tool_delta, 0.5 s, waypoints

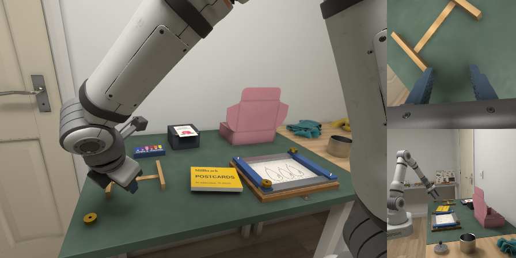R -156 292 397, -2 84 55, 87 29 -41, 50. Camera 376, 1 35 94, 100 -4 0

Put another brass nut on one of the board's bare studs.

R426457490512509427500
